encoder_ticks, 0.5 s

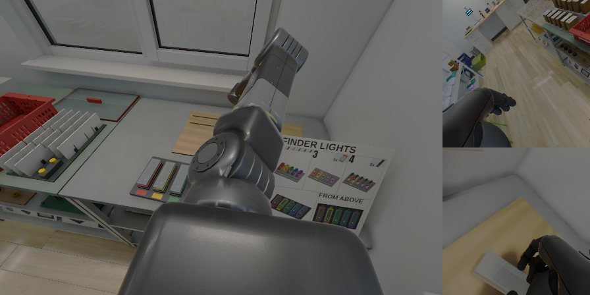R joints 53 110 -113 73 -86 63 -44, -66 -761 31, 0 0 -100, -99 -16 0, 19, tips 17 23 107, 17 69 108, 6 44 67, -10 42 60, -21 41 54. L joints 112 25 -56 78 68 -112 45, 517 138 524, 0 0 -100, -100 0 0, 96, tips 15 12 123, 21 -106 124, 4 -106 125, -13 -107 122, -28 -104 102. Torso joints 292. Base. Head -81 47. Camera 22 -83 602, 7 -67 -74, -99 -15 4
2649,3300,764,2880,1068,2761,1544,19,17,23,107,17,69,108,6,44,67,-10,42,60,-21,41,54,3327,2327,1407,2938,2824,779,2558,96,15,12,123,21,-106,124,4,-106,125,-13,-107,122,-28,-104,102,292,0,0,2048,1123,2582

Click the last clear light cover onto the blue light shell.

2607,3405,935,3175,982,2897,1784,4,18,32,103,19,59,104,6,44,64,-10,43,56,-21,41,52,3329,2327,1407,2937,2824,778,2558,96,15,12,123,21,-106,124,4,-106,125,-13,-107,122,-28,-104,102,292,0,0,2048,1123,2582
